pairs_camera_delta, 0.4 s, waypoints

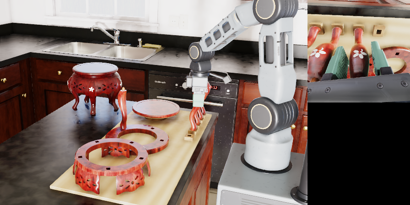R 166 -5 1413, -3 94 33, -9 32 -94, 44. Base. Camera 1519, 2 -94 -33

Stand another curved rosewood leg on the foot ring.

grip=-44 | base forward=+0 left=+0 turn_left=+0.0
